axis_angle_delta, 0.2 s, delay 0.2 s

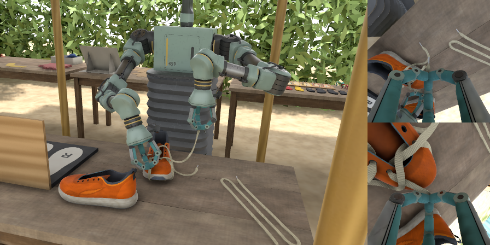R 604 18 59, 17 41 -90, 84 42 35, 0, tips 0 -6 134, 7 5 134, -5 4 135. L 465 163 171, 0 0 -100, 9 100 0, 0, tips 0 6 134, 6 -4 134, -6 -4 134. Base. Camera 1478 314 535, -93 -19 -32, -22 97 5

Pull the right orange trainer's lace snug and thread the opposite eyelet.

right position: -1.0 4.0 1.2; rotation: 0.40 0.51 -0.77 7.6; thumb: 0.0 0.6 -0.4; index: -0.7 -0.5 -0.5; middle: 0.8 -0.6 -0.7
left position: 0.0 0.0 0.0; thumb: 0.0 -0.6 -0.5; index: -0.8 0.5 -0.6; middle: 0.7 0.5 -0.6
base: 0.0 0.0 0.0
